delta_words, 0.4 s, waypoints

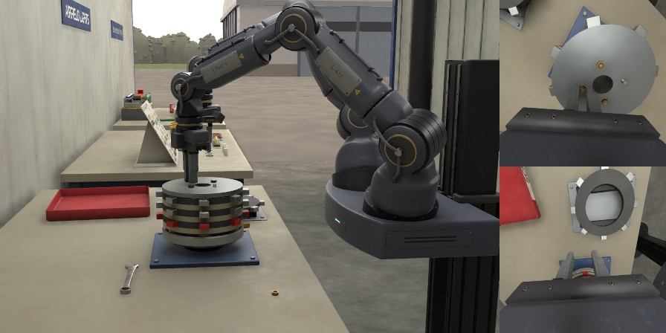R -138 250 1670, 0 100 0, 99 0 10, 33. L -145 290 1443, 1 100 0, 56 0 -83, 12. Base. Camera 1289, 0 18 98, 100 0 0

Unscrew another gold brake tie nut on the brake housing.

R right 0 tipaway 0 L away 1 ccw 54 close 5 B500500500
